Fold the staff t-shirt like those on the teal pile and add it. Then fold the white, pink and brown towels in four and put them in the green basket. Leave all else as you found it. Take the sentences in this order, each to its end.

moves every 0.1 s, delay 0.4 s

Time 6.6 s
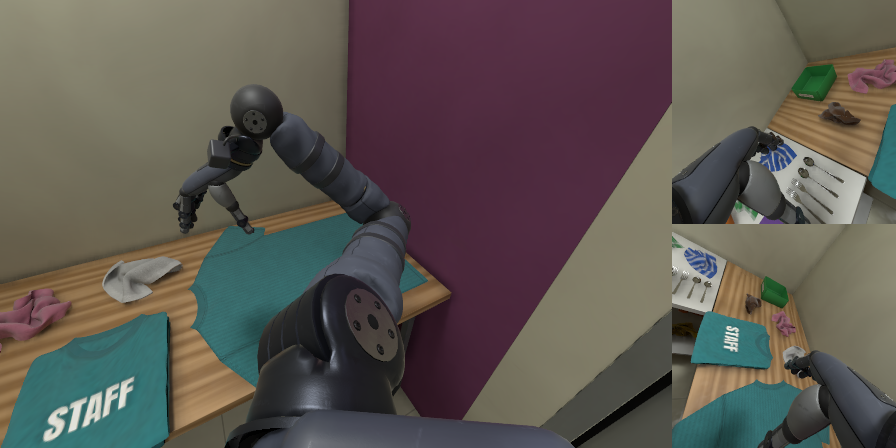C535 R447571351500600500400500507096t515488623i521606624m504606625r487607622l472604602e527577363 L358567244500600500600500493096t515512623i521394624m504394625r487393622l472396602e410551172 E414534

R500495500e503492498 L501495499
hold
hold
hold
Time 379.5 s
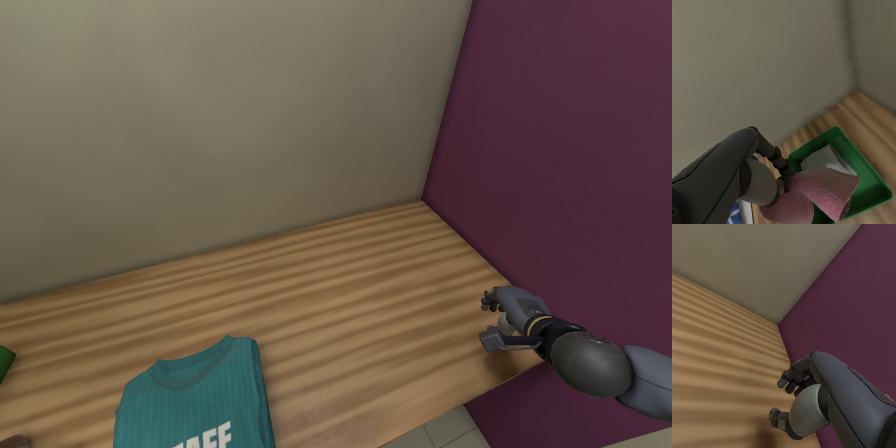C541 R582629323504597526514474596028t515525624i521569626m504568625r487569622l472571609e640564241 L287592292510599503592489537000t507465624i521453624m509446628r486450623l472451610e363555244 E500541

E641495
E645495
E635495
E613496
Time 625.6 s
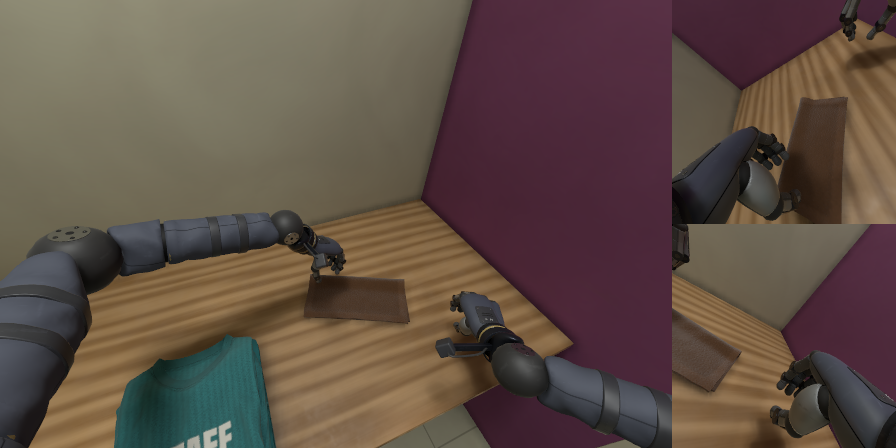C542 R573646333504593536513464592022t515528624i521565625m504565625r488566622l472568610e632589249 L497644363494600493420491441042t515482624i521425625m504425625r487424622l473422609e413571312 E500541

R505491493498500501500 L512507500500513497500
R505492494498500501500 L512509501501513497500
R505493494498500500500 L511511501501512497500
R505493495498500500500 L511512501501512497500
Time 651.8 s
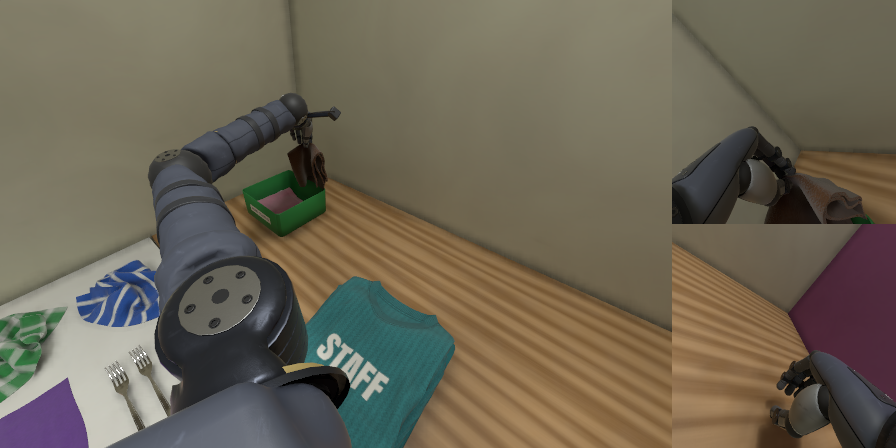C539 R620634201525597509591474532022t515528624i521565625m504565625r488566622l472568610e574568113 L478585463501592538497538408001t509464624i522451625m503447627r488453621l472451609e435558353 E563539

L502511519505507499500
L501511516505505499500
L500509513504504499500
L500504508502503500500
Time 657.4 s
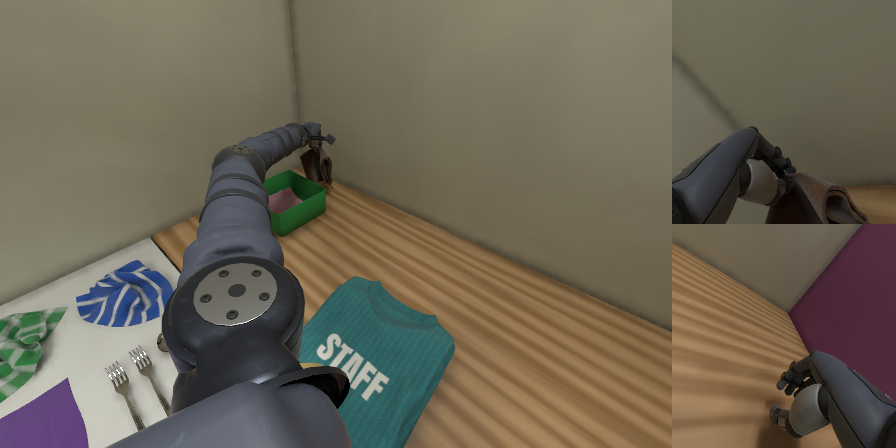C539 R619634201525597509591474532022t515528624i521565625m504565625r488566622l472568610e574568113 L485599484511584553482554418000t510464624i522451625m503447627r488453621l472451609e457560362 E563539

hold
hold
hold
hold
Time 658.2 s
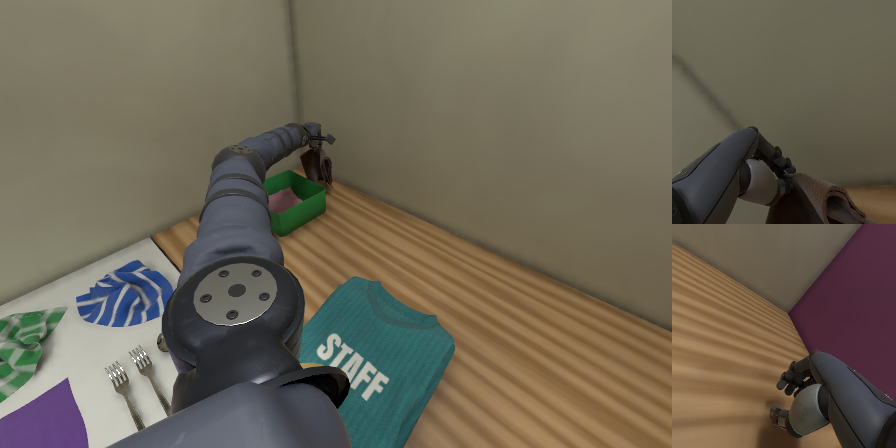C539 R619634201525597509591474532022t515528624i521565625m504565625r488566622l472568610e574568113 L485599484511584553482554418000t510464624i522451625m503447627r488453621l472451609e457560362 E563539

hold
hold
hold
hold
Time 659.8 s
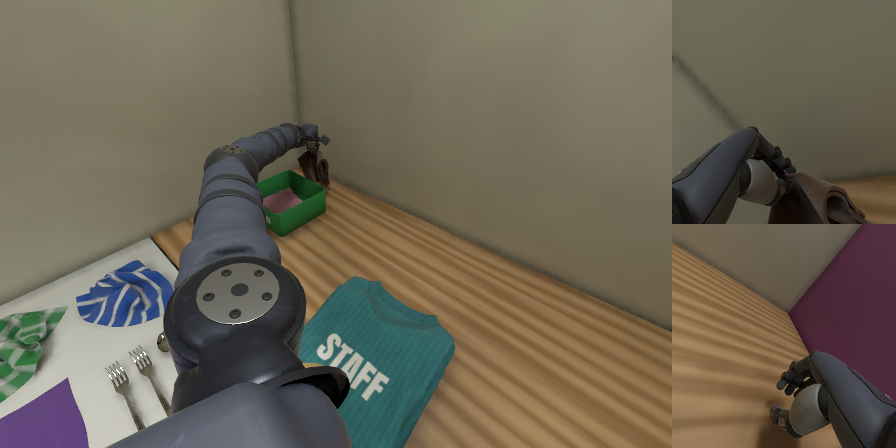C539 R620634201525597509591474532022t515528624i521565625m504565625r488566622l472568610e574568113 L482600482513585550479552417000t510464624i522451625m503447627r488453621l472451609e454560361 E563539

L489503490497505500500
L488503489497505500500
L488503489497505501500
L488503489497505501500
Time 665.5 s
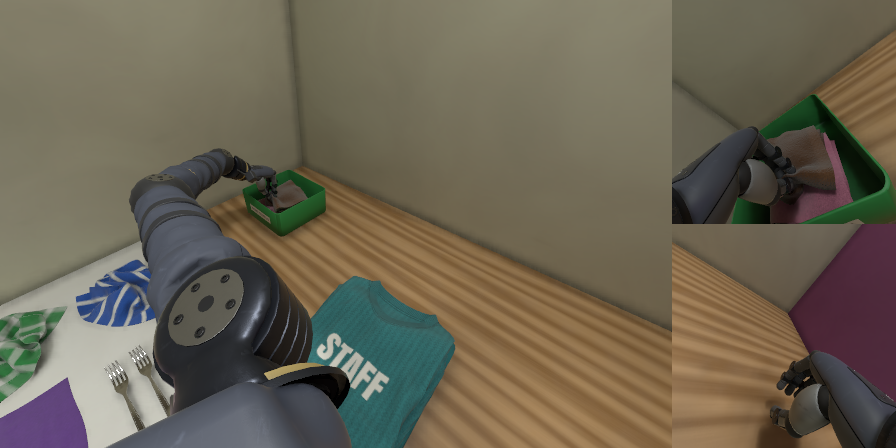C539 R620634201525597509591474532022t515528624i521565625m504565625r488566622l472568610e573568113 L446627447512598515439520424000t511465625i522450625m503448626r488453621l472451609e428566347 E563539

hold
L502495501500500499500
L503489503501500499500
L504486504502499499500
L505484504502499498500
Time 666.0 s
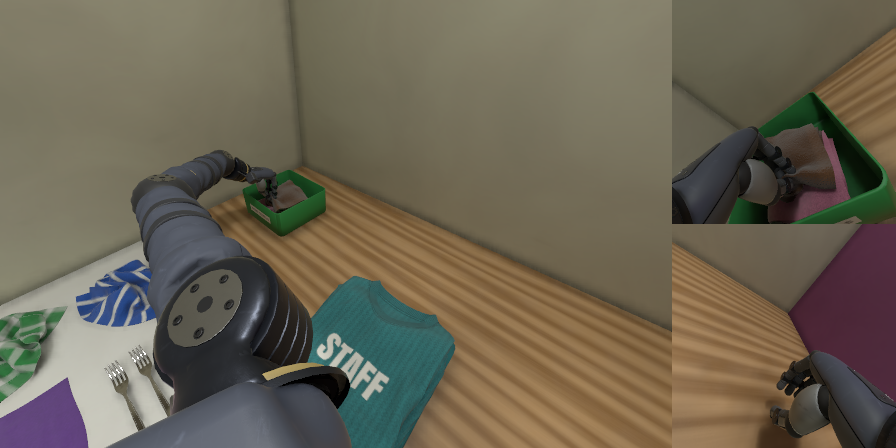C539 R619634201525597509591474532022t515528624i521565625m504565625r488566622l472568610e573568113 L446628447512598515439519424000t511465625i522450625m503448626r488453621l472451609e428567347 E563539

L504483504502499498500
L505482505503499498500
L506481505503498498500
L507480505502498498500
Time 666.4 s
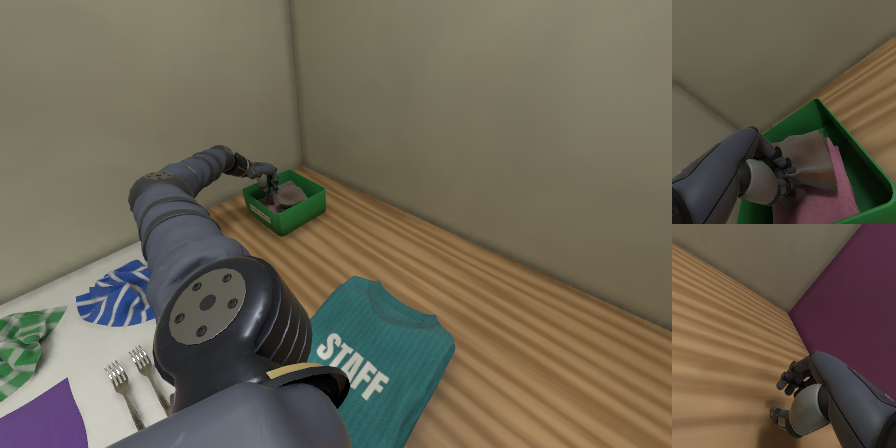C539 R619634201525597509591474532022t515528624i521565625m504565625r488566622l472568610e573568113 L448622448514597517440522423000t511465625i522450625m503448626r488453621l472451609e427565346 E563539

L508479507502497498500
L510479508502495499500
L511479508501493499500
L511478508501492499500
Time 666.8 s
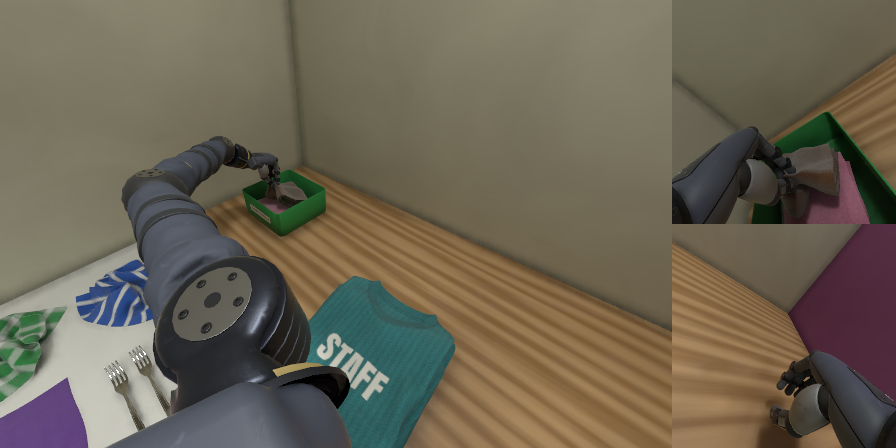C539 R620634201525597509591474532022t515528624i521565625m504565625r488566622l472568610e573568113 L450614451516596521442527423000t511465625i522450625m503448626r488453621l472451609e426563346 E563539

L511477508501492499500
L511478507501492500500
L510479505500490500500
L509480502499488500500
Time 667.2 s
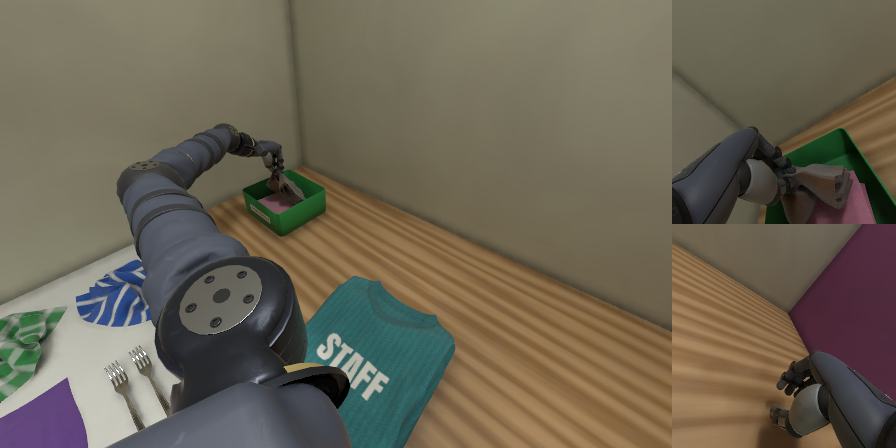C539 R619634201525597509591474532022t515528624i521565625m504565625r488566622l472568610e573568113 L454605454516596524449529419000t510464625i522450625m503448626r488453621l472451609e426560346 E563539

L509479499498486500500
L510479497497484501500
L512480496496483501500
L512482496496483501500
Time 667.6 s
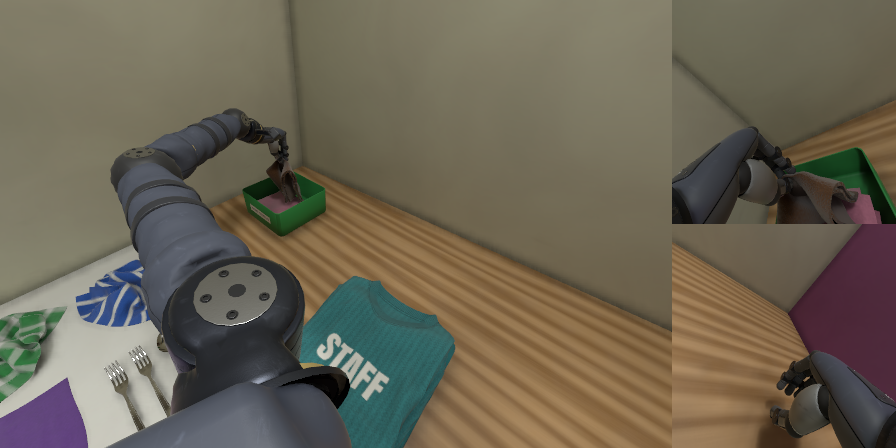C539 R619634201525597509591474532022t515528624i521565625m504565625r488566622l472568610e573568113 L458596457513596526460529413000t510464625i522451625m503448626r488453621l472451609e426554346 E563539

L511486495496483500500
L511490493496483500500
L512494491496483500500
L513497489496483499500
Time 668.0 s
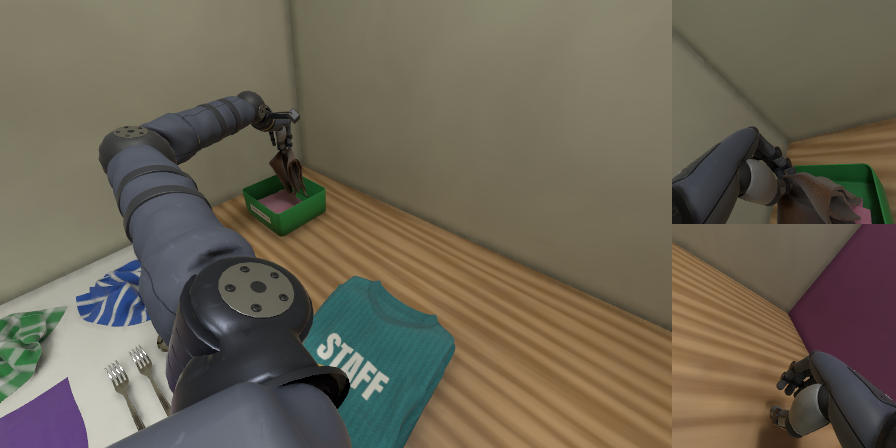C539 R619634201525597509591474532022t515528624i521565625m504565625r488566622l472568610e573568113 L463586455504597523484524404000t509464625i522451625m503448626r488453621l472451609e428545346 E563539

L513498488496483499500
L513498486496483499500
L514499485496483499500
L515499484496484499500
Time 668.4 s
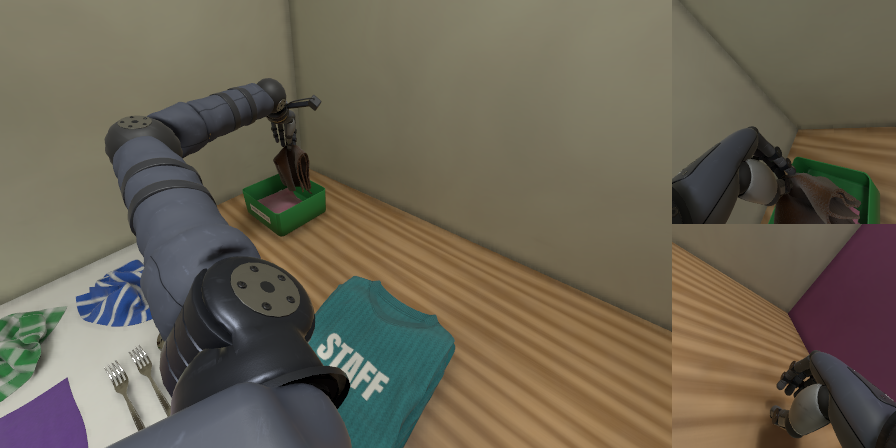C539 R619634201525597509591474532022t515528624i521565625m504565625r488566622l472568610e573568113 L468583451500598518508518402000t509464624i522451625m503447626r488453621l472451609e430543348 E563539

L514499484496485499500
L514500484496485499500
L514500485496485499500
L514501485496486499500
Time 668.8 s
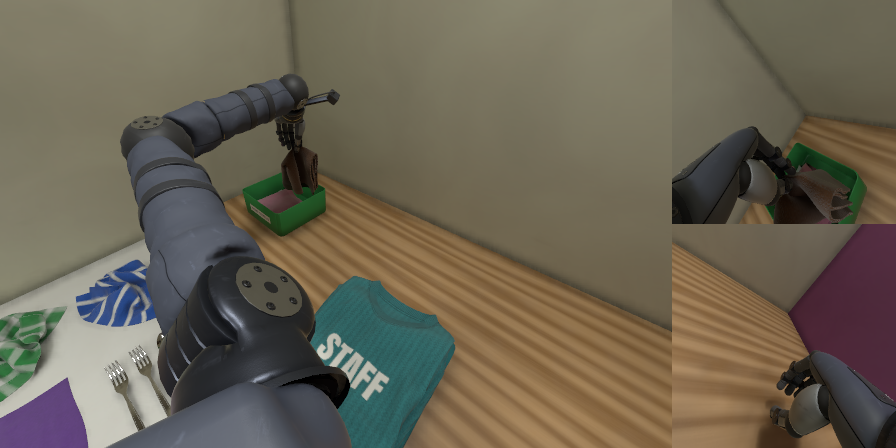C539 R619634201525597509591474532022t515528624i521565625m504565625r488566622l472568610e573568113 L474582445497599512533512406000t509464624i522452625m503447626r488453621l472451609e434545351 E563539

L514503484497488499500
L515505483498489499500
L515507483498490498500
L514509485498491498500
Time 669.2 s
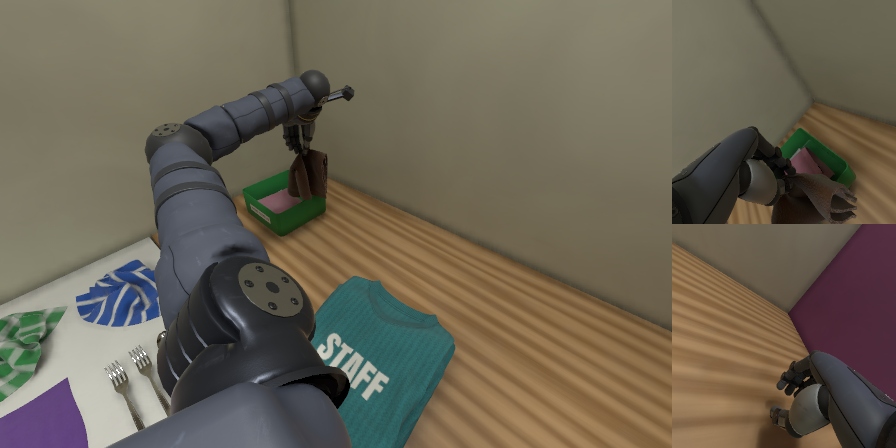C539 R619634201525597509591474532022t515528624i521565625m504565625r488566622l472568610e573568113 L480582438497600506552507415000t509464624i522452625m503447626r488453621l472451609e439549355 E563539

L512511487497491499500
L509512490498491499500
L505512495498493499500
L502513497498495499500
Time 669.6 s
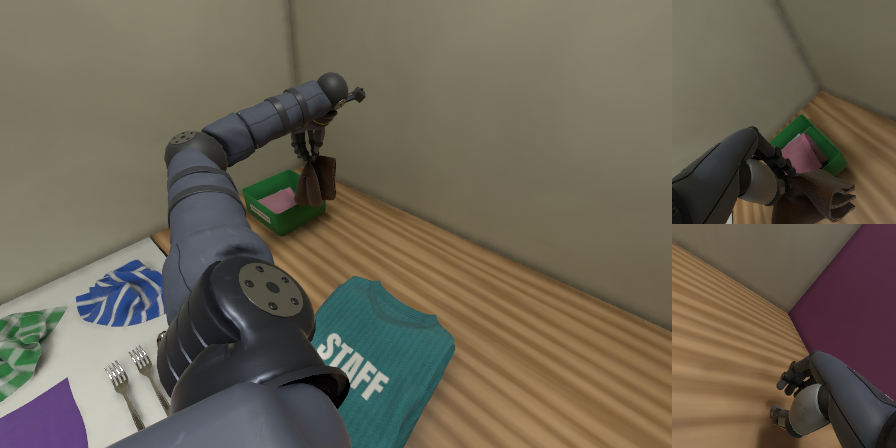C539 R619634201525597509591474532022t515528624i521565625m504565625r488566622l472568610e573568113 L486585431499600503565503424000t509464624i522452625m503447626r488453621l472451609e443553357 E563539

L501516499499497499500
L500518500500498500500
L500519500
L500518500500499500500
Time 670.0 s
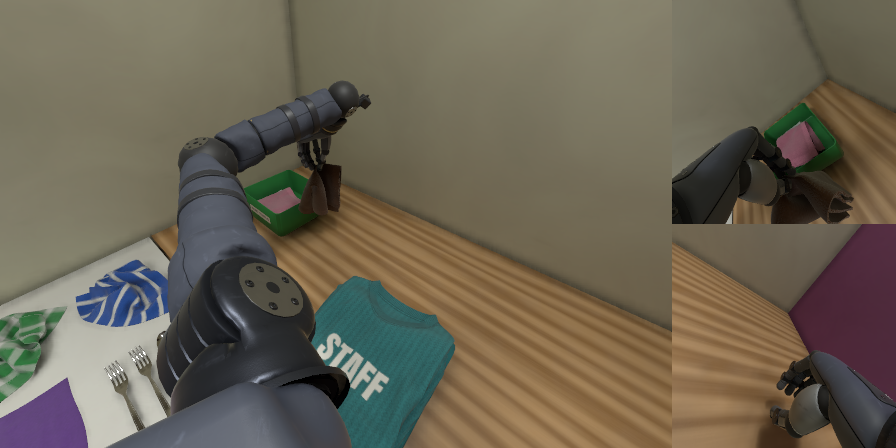C539 R619634201525597509591474532022t515528624i521565625m504565625r488566622l472568610e573568113 L489590428500600500573500431000t508464624i522452625m503447626r488453621l472451609e446556359 E563539

L500511500
hold
hold
hold
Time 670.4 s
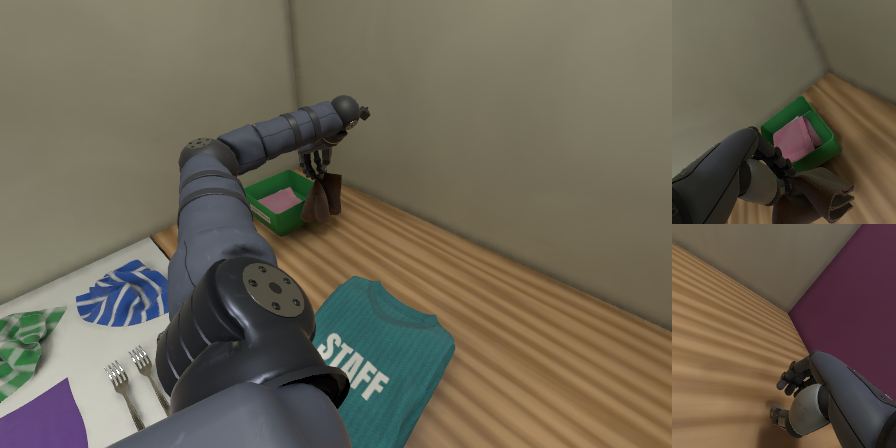C539 R619634201525597509591474532022t515528624i521565625m504565625r488566622l472568610e573568113 L489598428500600500574500433000t508464624i522452625m503447626r488453621l472451609e446555358 E563539

hold
hold
hold
hold
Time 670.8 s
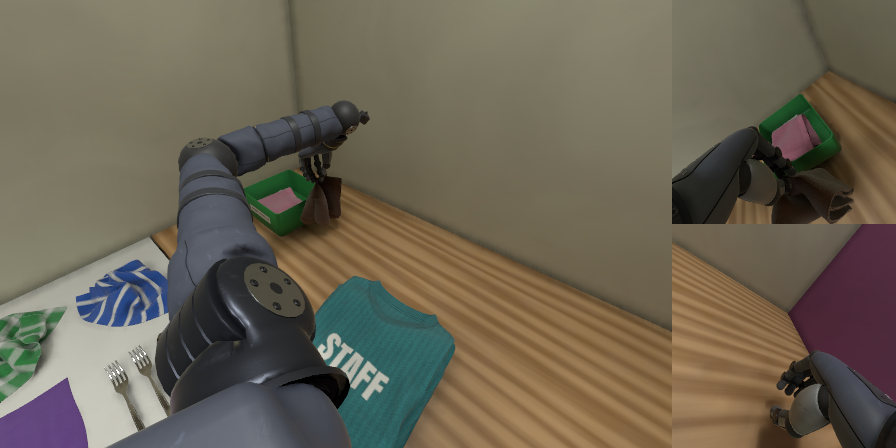C539 R619634201525597509591474532022t515528624i521565625m504565625r488566622l472568610e573568113 L489599428500600500574500433000t508464624i522452625m503447626r488453621l472451609e446555358 E563539

hold
hold
hold
hold
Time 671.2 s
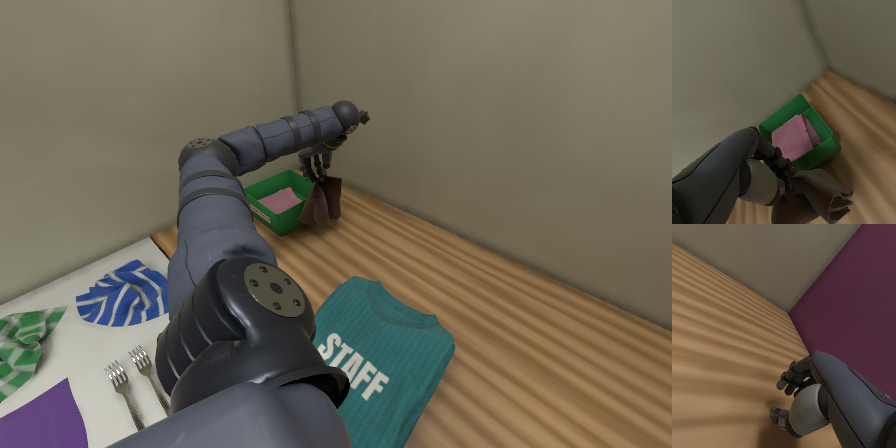C539 R619634201525597509591474532022t515528624i521565625m504565625r488566622l472568610e573568113 L489599428500600500574500433000t508464624i522452625m503447626r488453621l472451609e446555358 E563539

hold
hold
hold
hold
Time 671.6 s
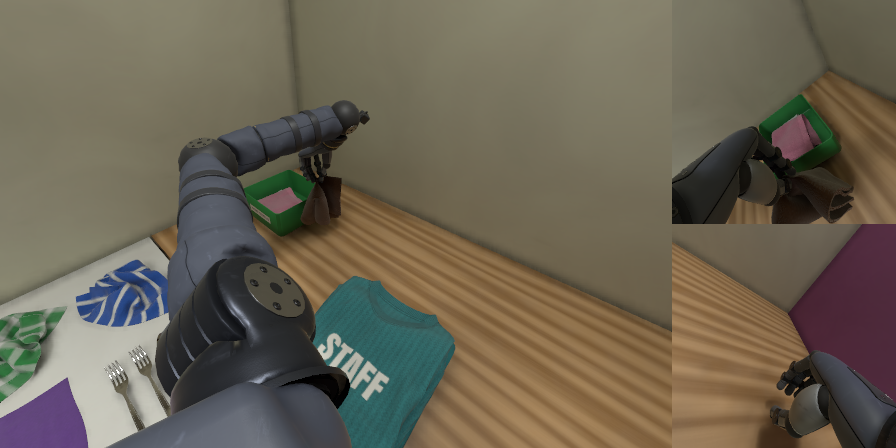C539 R619634201525597509591474532022t515528624i521565625m504565625r488566622l472568610e573568113 L489598428500600500574500433000t508464624i522452625m503447626r488453621l472451609e446555358 E563539

hold
hold
hold
hold
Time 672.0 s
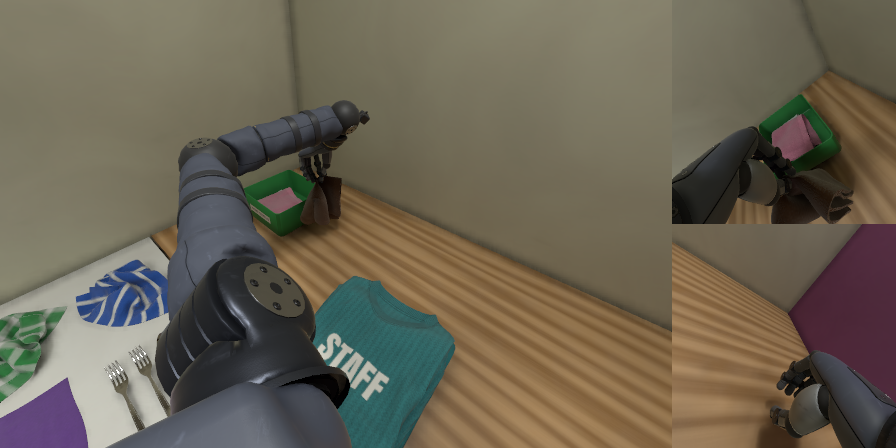C539 R619634201525597509591474532022t515528624i521565625m504565625r488566622l472568610e573568113 L489598428500600500574500433000t508464624i522452625m503447626r488453621l472451609e446555358 E563539

hold
hold
hold
L499500500
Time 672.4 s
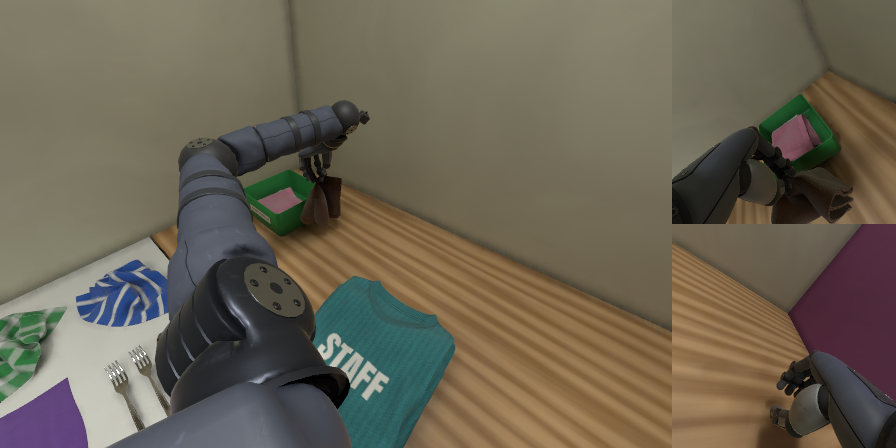C539 R619634201525597509591474532022t515528624i521565625m504565625r488566622l472568610e573568113 L489599428500600500574500433000t508464624i522452625m503447626r488453621l472451609e446555358 E563539

L497500502
L494501504
L493501506
L492501507501500501500
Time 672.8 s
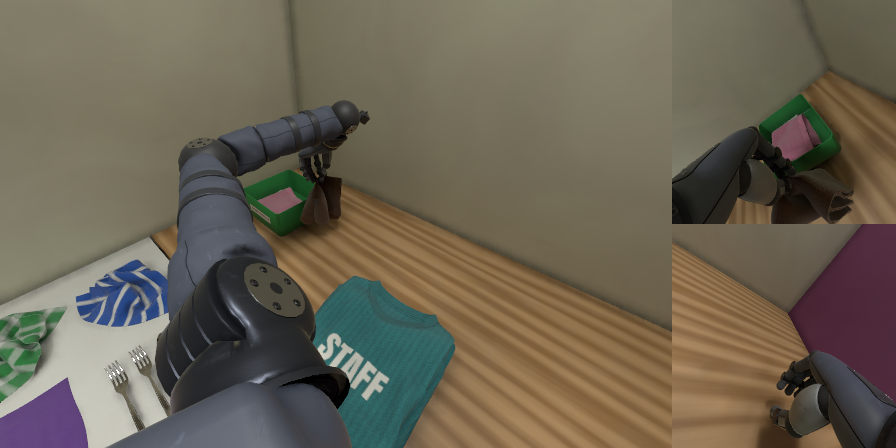C539 R619634201525597509591474532022t515528624i521565625m504565625r488566622l472568610e573568113 L489598428500600500574500433000t508464624i522452625m503447626r488453621l472451609e446555358 E563539

L491501508
L489501509
L488501509
L489501510
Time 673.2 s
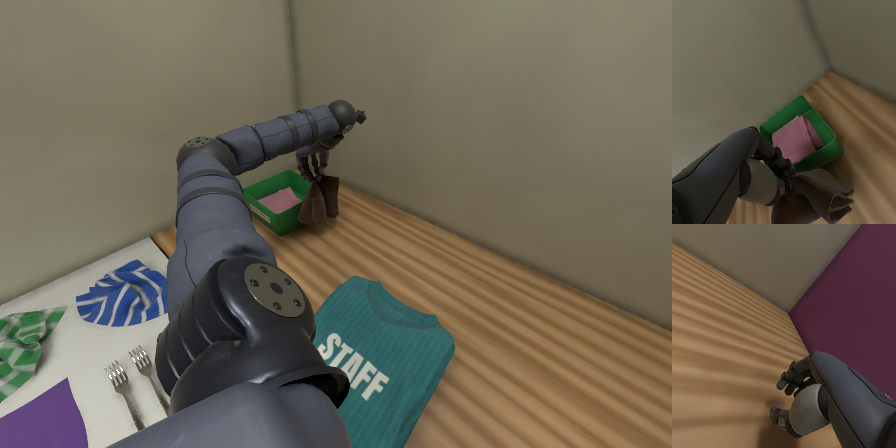C539 R619634201525597509591474532022t515528624i521565625m504565625r488566622l472568610e573568113 L486599430500600501574500433000t508464624i522452625m503447626r488453621l472451609e445555358 E563539

L488501511501500501500
L488502511
L487503511501500501500
L487503511
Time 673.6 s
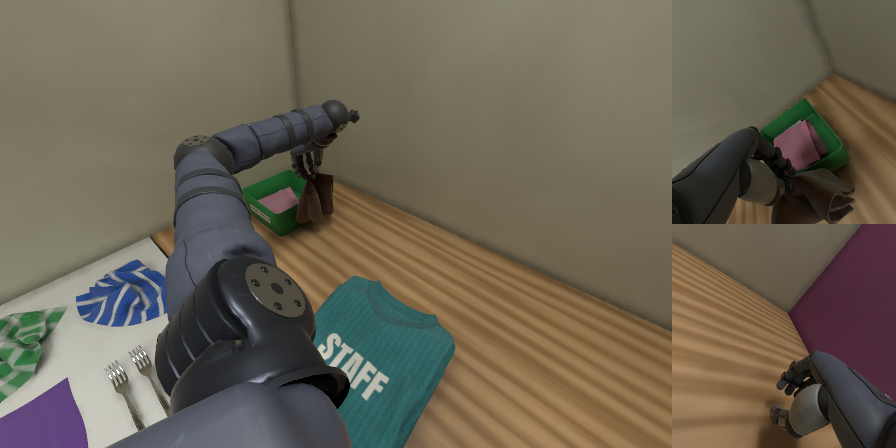C539 R620634201525597509591474532022t515528624i521565625m504565625r488566622l472568610e573568113 L481599434499600501574501433000t508464624i522452625m503447626r488453621l472451609e444554358 E563539

L486503511501500501500
L487503511
L487503511501499501500
L488504511501499502500
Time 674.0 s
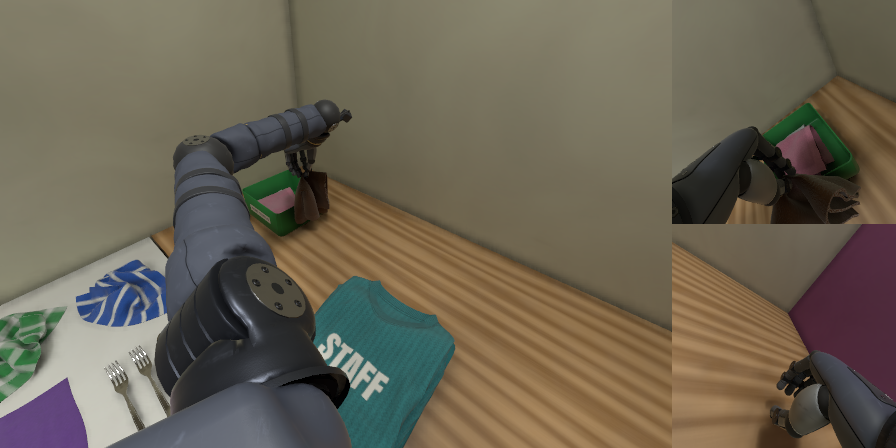C539 R619634201525597509591474532022t515528624i521565625m504565625r488566622l472568610e573568113 L476600439498600502574503433000t508464624i522452625m503447626r488453621l472451609e444554358 E563539

L488504511502499502500
L489505510
L489505509501500502500
L490505508502500502500
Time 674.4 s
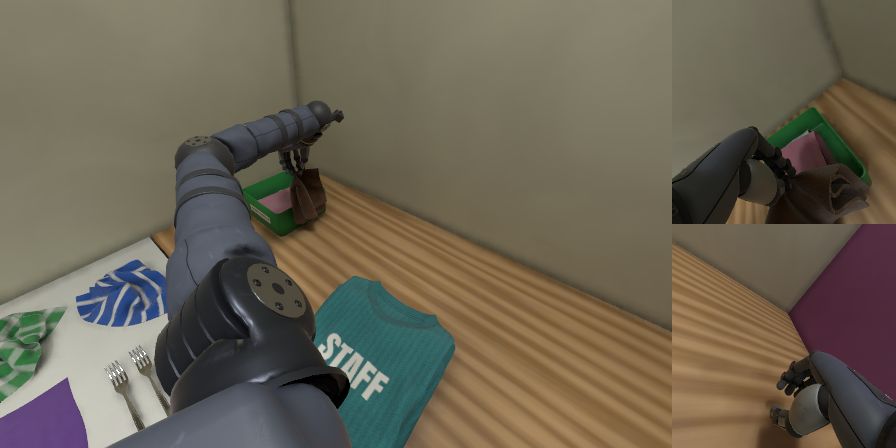C539 R619634201525597509591474532022t515528624i521565625m504565625r488566622l472568610e573568113 L471601443497600503574504433000t508464624i522452625m503447626r488453621l472451609e445554358 E563539

L491505508
L491504508501499501500
L493504507501499501500
L494504506
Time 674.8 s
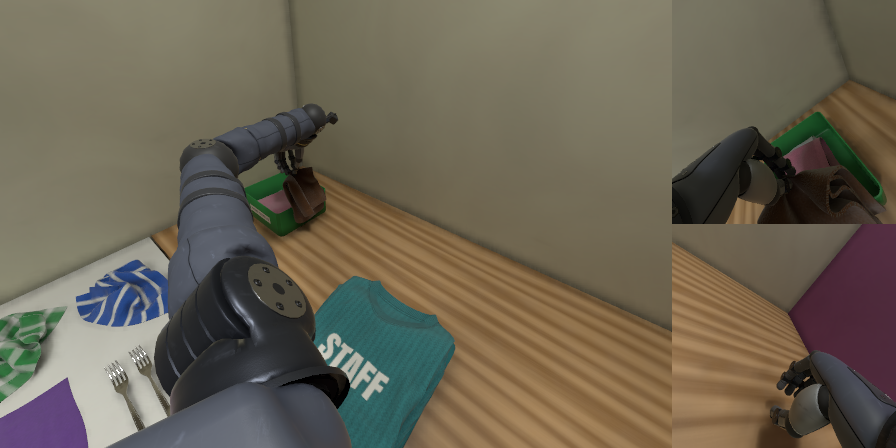C539 R619634201525597509591474532022t515528624i521565625m504565625r488566622l472568610e573568113 L466603448494600505575508434000t508464624i522452625m503447626r488453621l472451609e446556359 E563539

L494504505501500501500
L495503504
hold
hold
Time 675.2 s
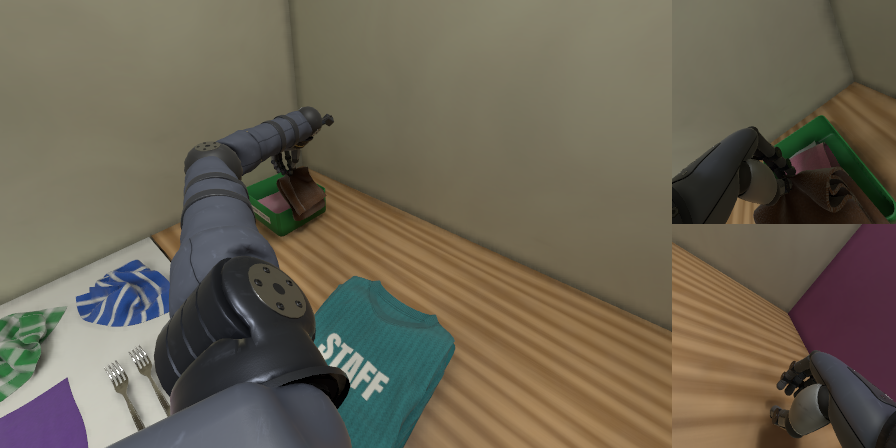C539 R619634201525597509591474532022t515528624i521565625m504565625r488566622l472568610e573568113 L462605451493600506575509435000t508464624i522452625m503447626r488453621l472451609e447558359 E563539

hold
hold
hold
hold
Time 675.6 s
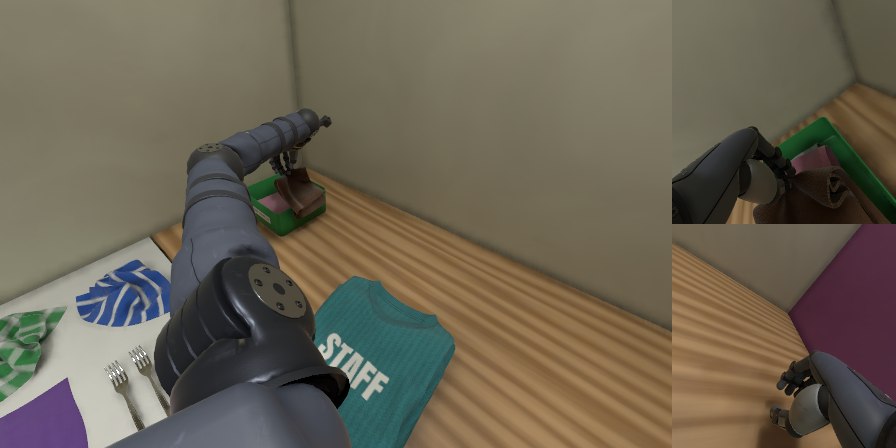C539 R619634201525597509591474532022t515528624i521565625m504565625r488566622l472568610e573568113 L461606452492599507575510435000t508464624i522452625m503447626r488453621l472451609e448558359 E563539

hold
L498502501
L496503503500499501500
L494504504501499501500
L493504505
L492504505501500501500
L492505505
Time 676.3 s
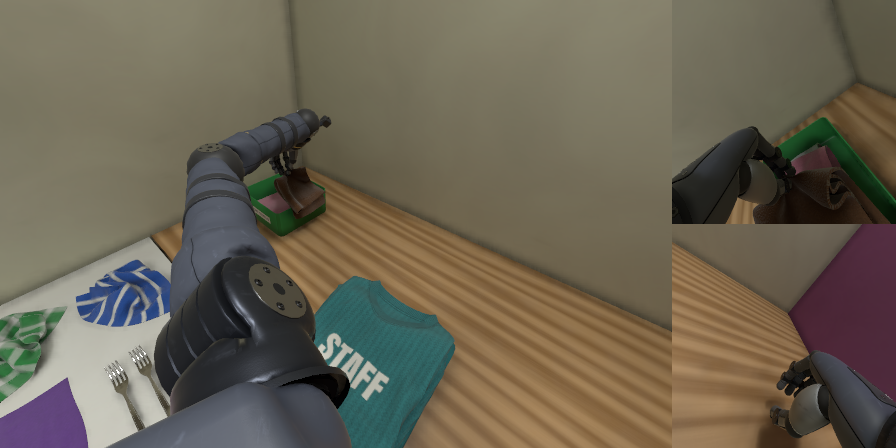C539 R619634201525597509591474532022t515528624i521565625m504565625r488566622l472568610e573568113 L460606453492599507575511435000t508464624i522452625m503447627r488453621l472451609e448558359 E563539

L492506506501499501500
L491506506501499501500
L491505507501499501500
L491505506501499502500
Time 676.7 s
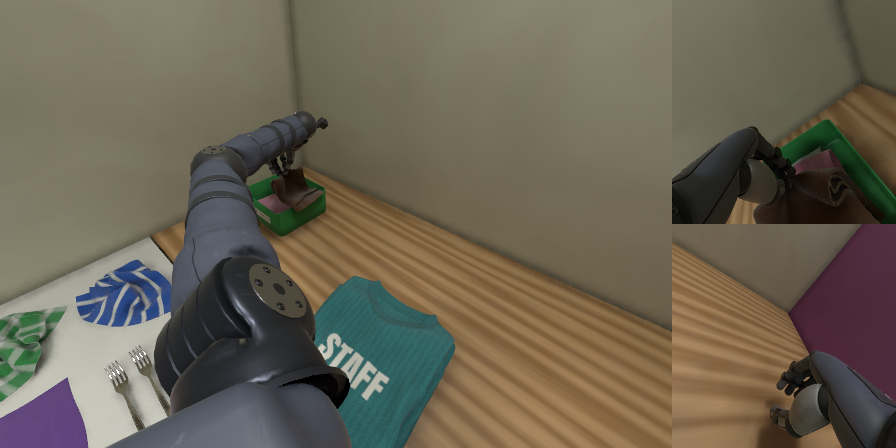C539 R620634201525597509591474532022t515528624i521565625m504565625r488566622l472568610e573568113 L457608455491599508575512435000t508464624i522452625m503447627r488453621l472451609e449560360 E563539

L492506506502499502500
L492506506502499502500
L493506505502500502500
L494506505502500502500
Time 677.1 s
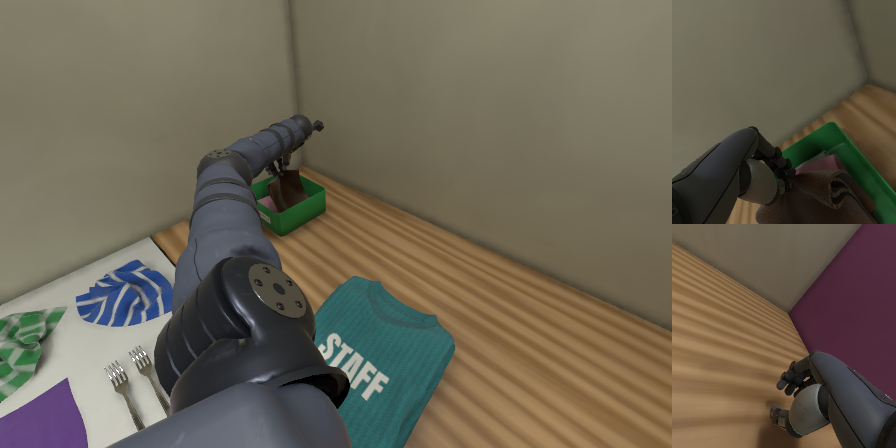C539 R620634201525597509591474532022t515528624i521565625m504565625r488566622l472568610e573568113 L453610458489599509576514437000t508464624i522452625m503447627r488453621l472451609e451562361 E563539

L494505504502499502500
L495504503501499502500
L496503503
L497503503501500501500
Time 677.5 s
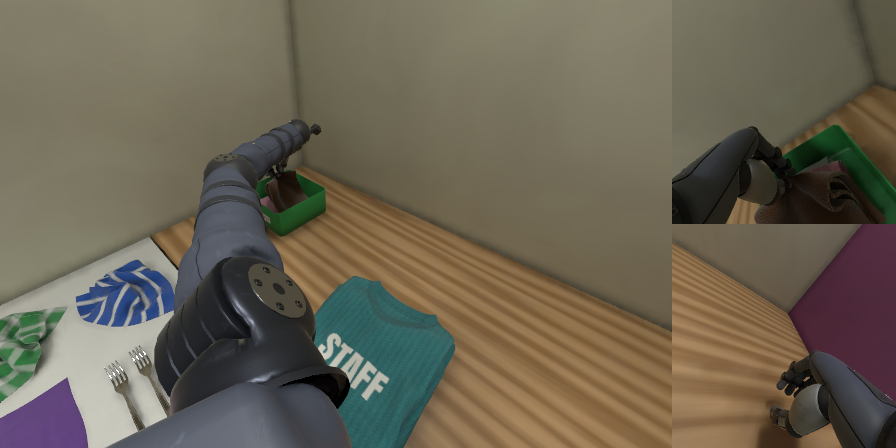C539 R619634201525597509591474532022t515528624i521565625m504565625r488566622l472568610e573568113 L450613461486598512576518437000t508464624i522452625m503447627r488453621l472451609e453564361 E563539

hold
L499501500
hold
hold
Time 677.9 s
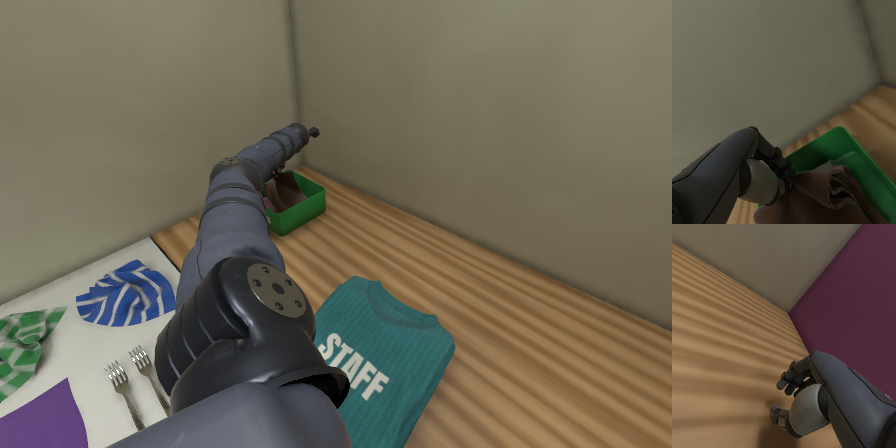C539 R619634201525597509591474532022t515528624i521565625m504565625r488566622l472568610e573568113 L448614462484598513576521438000t508464624i522452625m503447627r488453621l472451609e455566362 E563539

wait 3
L499502501501499501500
L497505502501498501500
L496507502501498502500
L496508503502497503500
L496509503502497503500
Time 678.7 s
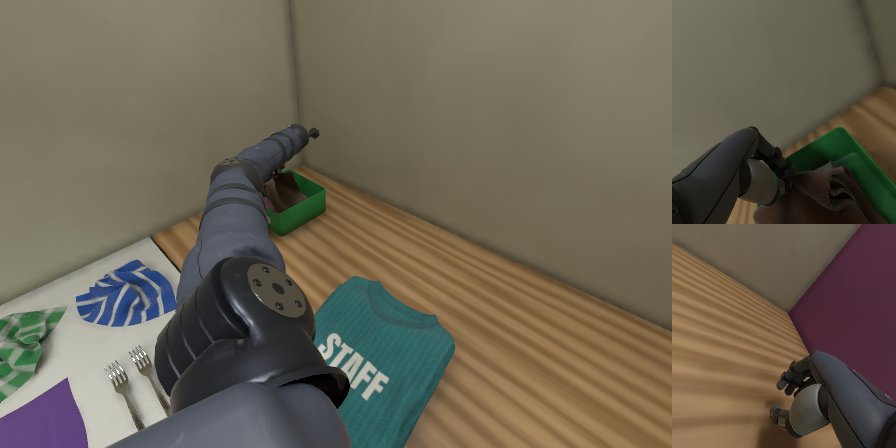C539 R619634201525597509591474532022t515528624i521565625m504565625r488566622l472568610e573568113 L448614462483598514576521439000t508464624i522452625m503447627r488453621l472451609e455566362 E563539

L496509503502497503500
L495507503502497503500
L497506502502498502500
L498503501
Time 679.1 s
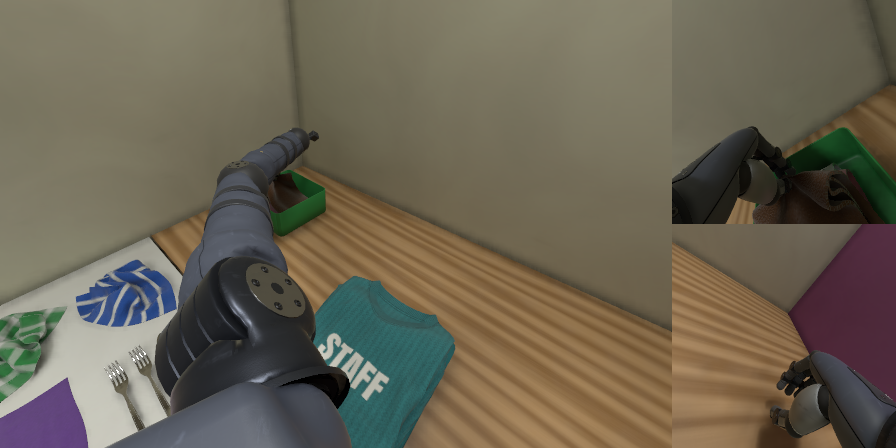C539 R620634201525597509591474532022t515528624i521565625m504565625r488566622l472568610e573568113 L446617463480597515577525442000t508464624i522452625m503447627r488453621l472451609e459569362 E563539

hold
hold
hold
Lr500499500
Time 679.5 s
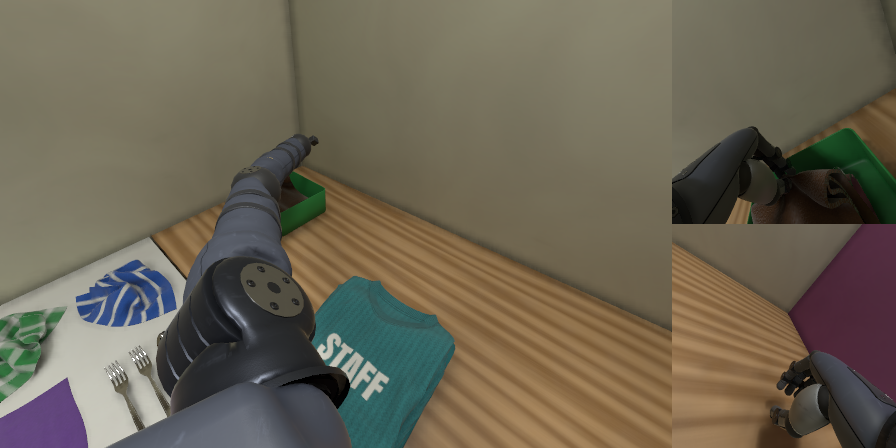C539 R619634201525597509591474532022t515528624i521565625m504565625r488566622l472568610e573568113 L444620465476596517578529445000t508464624i522452625m503447627r488453621l472451609e463571363 E563539

Lt508488496i499502498m501502497r499494501l499495500
Lt507501499i500490501m501493499r500490500l499488501
Lt507509500i500483501m501488499r499479502l499482501
Lt506511501i499482501m501489499r500484500l500487500
Lt502509501i499488500r500491499l501494499
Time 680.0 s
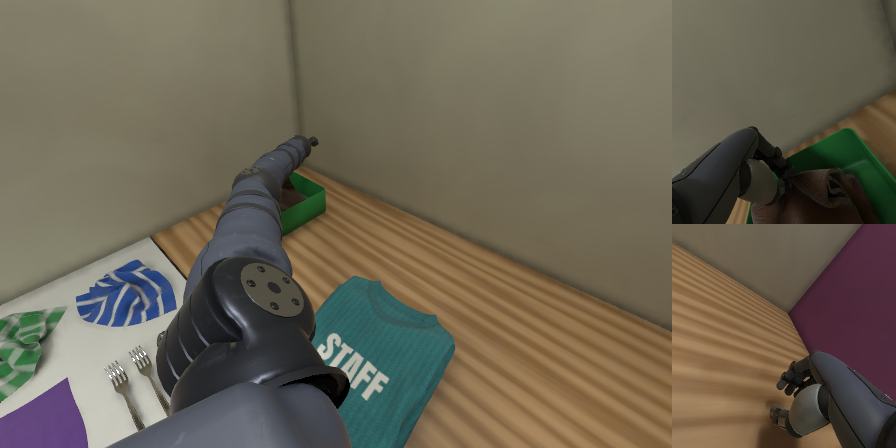C539 R619634201525597509591474532022t515528624i521565625m504565625r488566622l472568610e573568113 L444620465476596517578529445000t508463624i522452625m503446627r488452622l472450609e463571363 E563539

Lt500503501i499496500l501496499
Li500501499
Lt500499500
hold
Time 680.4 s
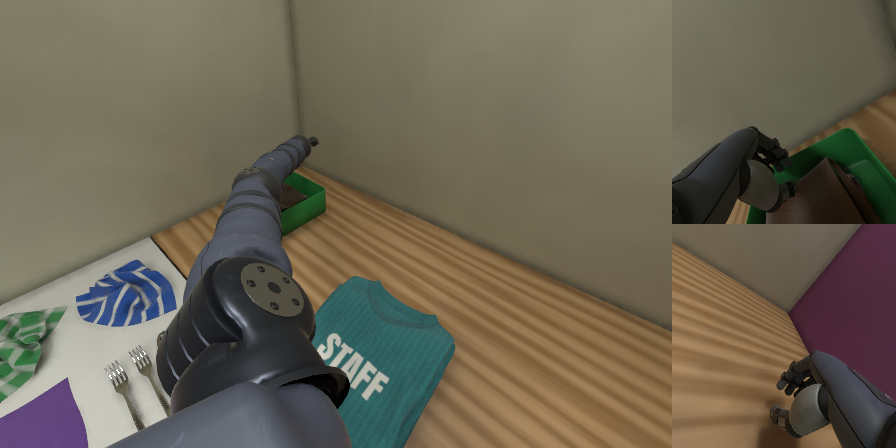C539 R619634201525597509591474532022t515528624i521565625m504565625r488566622l472568610e573568113 L444620465476596517578529445024t515473624i521433626m504434625r487433622l471434610e463571363 E563539

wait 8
L501494499499500499500
L502488498499501499500
L503483496499502498500e484485499
L505481494499502498500
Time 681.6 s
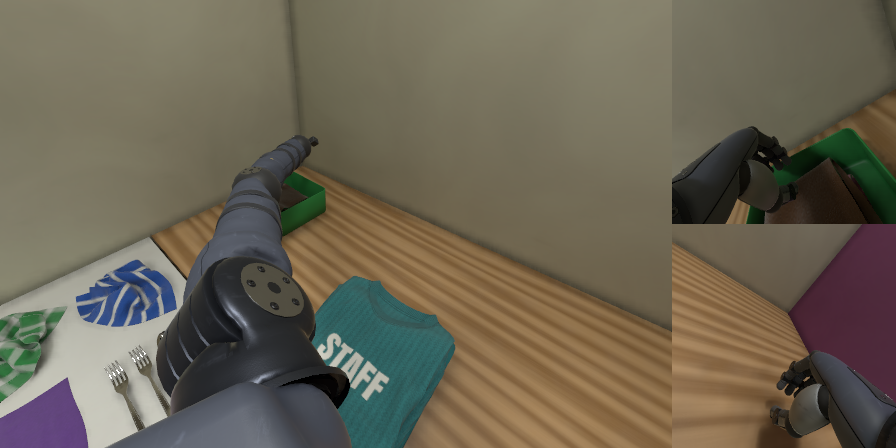C539 R619634201525597509591474532022t515528624i521565625m504565625r488566622l472568610e573568113 L444620465476596517578529445024t515472625i521434625m504433625r487434621l472431609e463571363 E563539

L506479492498501498500
L508480491498502497500
L509479490498503497500
L511480487498504498500
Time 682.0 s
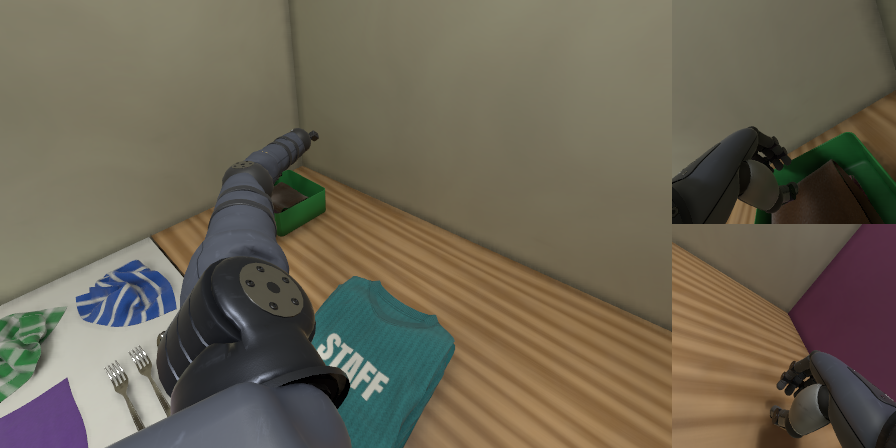C539 R620634201525597509591474532022t515528624i521565625m504565625r488566622l472568610e573568113 L446613463478596516578527443024t515472625i521434625m504433625r487433621l472431609e457566362 E563539

L514480483498504498500
L516481479498504498500
L518483477498504497500
L519485477498504497500
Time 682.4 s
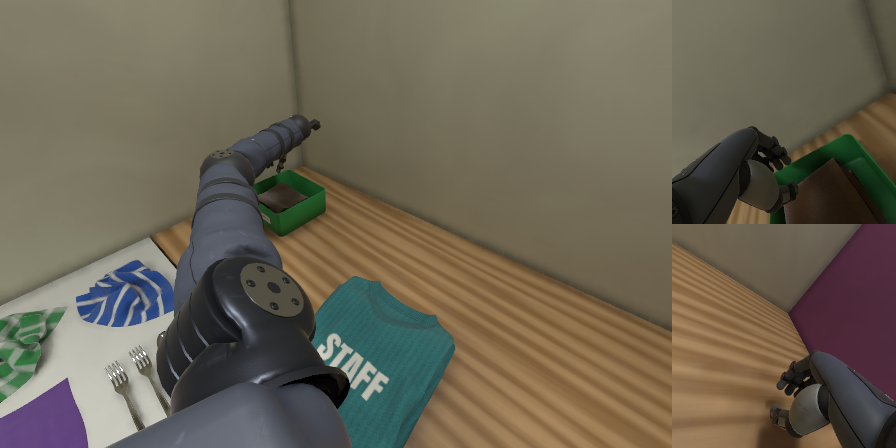C539 R619634201525597509591474532022t515528624i521565625m504565625r488566622l472568610e573568113 L450604459482597514576523439024t515472625i521434625m504433625r487433621l472431609e450560360 E563539

L519488477498505498500
L518491478498505498500
L518493478498505499500
L518494479498505499500
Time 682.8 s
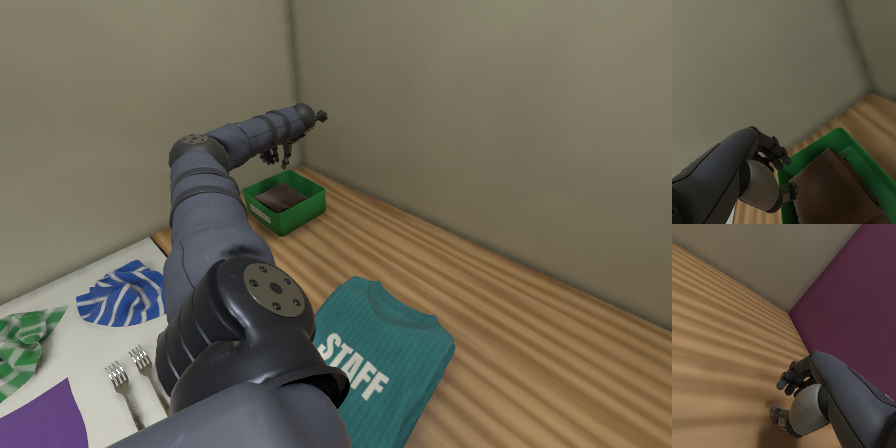C539 R619634201525597509591474532022t515528624i521565625m504565625r488566622l472568610e573568113 L457597449486598513573519435024t515472625i521434625m504433625r487433621l472431609e442552356 E563539

L516495480499505499500
L515496481499504499500
L514497483499504499500
L513498484499504499500
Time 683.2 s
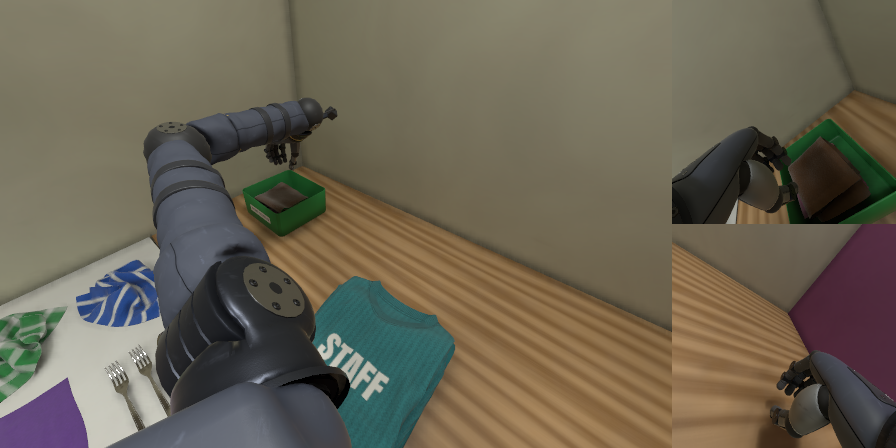C539 R619634201525597509591474532022t515528624i521565625m504565625r488566622l472568610e573568113 L465593440489599511568516429024t515472625i521434625m504433625r487433621l472431609e437546353 E563539

L512500486499503499500
L510500489499502499500
L505500494
hold
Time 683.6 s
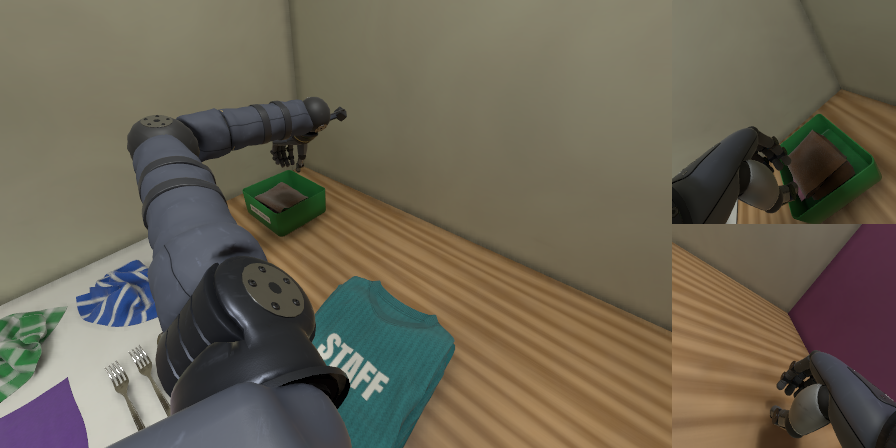C539 R619634201525597509591474532022t515528624i521565625m504565625r488566622l472568610e573568113 L471592432490599511564515424024t515472625i521434625m504433625r487433621l472431609e434543351 E563539

hold
hold
R500498499t500491500i500509500m500509500r500509500l501509500 L502500495500502500500t500509499i500491500m500492500r500491500l500491500
R500495499t500483500i500518500m500516500r500515500l500517500 L505499490500504500500t500517499i500483500m500484500r500484500l500483500
